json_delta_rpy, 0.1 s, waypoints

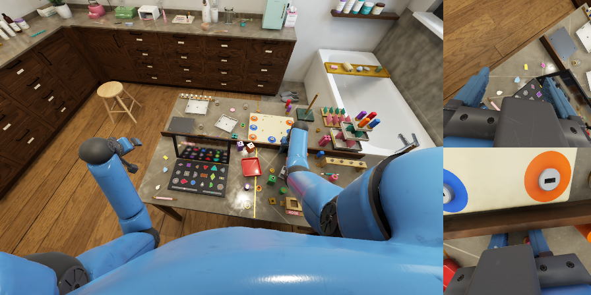R 525 -482 19, 0 0 -100, -27 -96 0, 37. L 505 302 306, 55 11 -83, 41 -90 15, 94. Base. Camera 98 -13 864, 53 -10 -84, -18 -98 0

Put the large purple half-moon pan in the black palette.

{"right": {"position": {"x": 0.0, "y": 0.0, "z": 60.0}, "rotation": {"roll": 0.0, "pitch": -0.1, "yaw": 0.0}, "grip": 0.34}, "left": {"position": {"x": 0.2, "y": 0.4, "z": 0.5}}, "base": {"forward": -0.1, "left": 0.1, "turn_left": 0.0}}
